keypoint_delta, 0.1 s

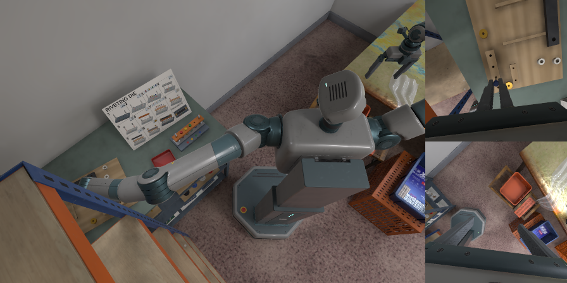R 815 939 782, 0 100 0, 100 0 -3, 128. L -514 1152 218, 0 100 0, -45 0 89, 14. Base. Camera 1253, -3 91 42, 100 3 0

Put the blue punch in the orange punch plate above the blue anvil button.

R501500500499500500499501500 L523449525507500489494500514 B500500500
